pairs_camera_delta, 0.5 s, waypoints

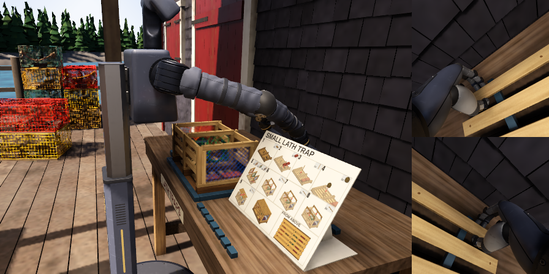R 469 148 1408, -6 97 25, 94 -3 35, 21, tips 15 28 124, 24 64 125, 7 64 125, -10 40 63, -21 39 57. L 374 76 1659, -7 97 25, -94 2 -34, 21, tips 15 -28 124, 24 -64 126, 7 -64 125, -10 -40 63, -21 -39 57. Base. Camera 545, 2 -96 -27

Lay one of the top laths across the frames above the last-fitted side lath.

R: position x=-3 y=-12 z=-5 grip=-15 thumb thumb_x=+2 thumb_y=+18 thumb_z=-6 index index_x=-1 index_y=-11 index_z=-3 middle middle_x=-1 middle_y=-10 middle_z=-3 ring ring_x=+0 ring_y=+1 ring_z=-5 little little_x=+0 little_y=+1 little_z=-4 | L: position x=-3 y=-12 z=-5 grip=-15 thumb thumb_x=+2 thumb_y=-20 thumb_z=-7 index index_x=-2 index_y=+11 index_z=-3 middle middle_x=-1 middle_y=+9 middle_z=-4 ring ring_x=+0 ring_y=+0 ring_z=-6 little little_x=+0 little_y=-1 little_z=-4 | base forward=+0 left=+0 turn_left=+0.0
